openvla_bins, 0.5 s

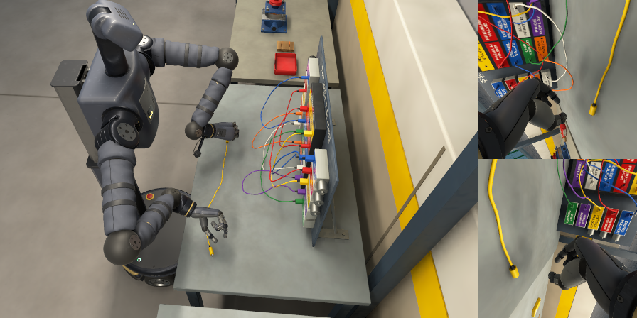R -67 276 1279, 40 91 -3, 88 -38 28, 12, tips 15 27 124, 15 66 125, 6 43 74, -10 40 66, -21 39 60. L -32 -123 1600, 25 -25 93, -95 -24 19, 13, tips 15 -27 124, 15 -66 125, 7 -43 74, -10 -40 66, -22 -39 59. Base. Camera 1260, 0 -62 -78

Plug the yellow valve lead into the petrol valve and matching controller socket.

104 145 139 133 147 156 32 128 128 128 128 128 128 128 128 128 128 128 128 128 128 128 113 135 143 127 107 100 33 128 128 128 128 128 128 128 128 128 128 128 128 128 128 128 128 128 128
